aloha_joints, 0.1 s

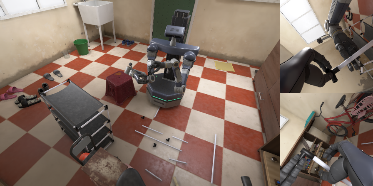R joints -18 58 43 82 54 -105 40, 549 -42 653, -31 95 4, 94 32 -13, 36, tips 15 21 124, 23 72 125, 6 72 125, -10 40 66, -21 39 59. L joints 2 61 -22 110 41 -74 -73, 531 -28 724, 96 -20 -17, 19 98 -9, 7, tips 16 -34 124, 23 -56 126, 6 -56 125, -10 -43 56, -22 -42 51. Torso joints 26. Base. Camera 1480 359 1392, -66 -34 -67, -47 88 1
[0.035, 1.059, -0.380, 1.925, 0.714, -1.294, -1.269, 0.08, 0.016, -0.034, 0.124, 0.023, -0.056, 0.126, 0.006, -0.056, 0.125, -0.010, -0.043, 0.056, -0.022, -0.042, 0.051, -0.313, 1.009, 0.754, 1.424, 0.938, -1.840, 0.702, 0.37, 0.015, 0.021, 0.124, 0.023, 0.072, 0.125, 0.006, 0.072, 0.125, -0.010, 0.040, 0.066, -0.021, 0.039, 0.059, 0.026, 0.000, 0.000, 0.000]

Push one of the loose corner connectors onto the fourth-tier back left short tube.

[0.035, 1.061, -0.379, 1.925, 0.714, -1.295, -1.268, 0.00, 0.017, -0.054, 0.116, 0.020, -0.042, 0.120, 0.005, -0.047, 0.120, -0.011, -0.043, 0.056, -0.021, -0.041, 0.051, -0.305, 1.003, 0.744, 1.424, 0.949, -1.837, 0.704, 0.37, 0.015, 0.021, 0.124, 0.023, 0.072, 0.125, 0.006, 0.072, 0.125, -0.010, 0.040, 0.066, -0.021, 0.039, 0.058, 0.026, 0.000, 0.000, 0.000]
